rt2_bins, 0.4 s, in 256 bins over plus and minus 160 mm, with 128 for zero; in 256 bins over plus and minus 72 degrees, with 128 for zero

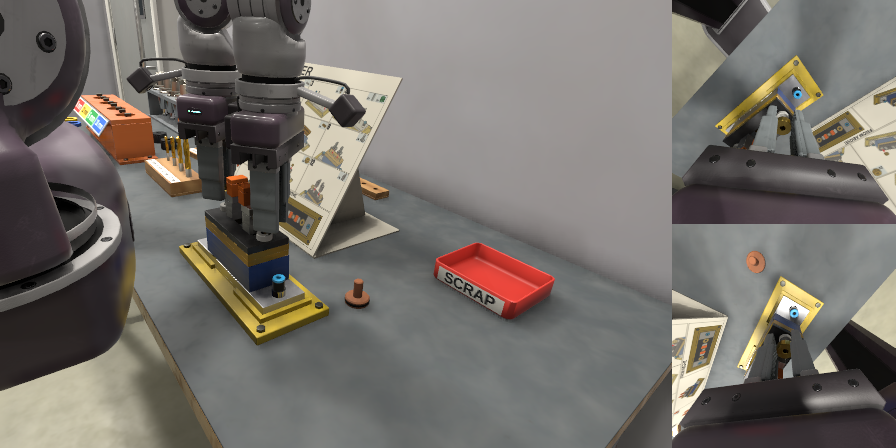R 304 -53 120, 0 0 -100, -76 -65 0, 22. L 289 66 121, 0 1 -100, 75 66 1, 22. Base. Camera 90 -442 317, 57 71 -42, 80 -60 6

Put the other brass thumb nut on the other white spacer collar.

0 127 128 127 128 128 128 255 128 127 126 128 128 128 255 128 128 128
